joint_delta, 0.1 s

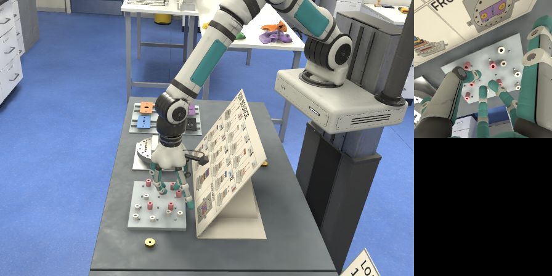R joints -12 48 96 0 36 17, 608 118 71, 0 0 -100, 100 -9 0, 22, tips 0 -19 147, 111 -36 131, 11 16 146, -11 16 146, -113 -37 129. Torso joints 803. Base. Camera 911 1027 793, -35 -79 -50, -93 37 8

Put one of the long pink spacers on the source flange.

R490509492496497602501t500500500i502499498m500500500r500500500l500500500 B500500500
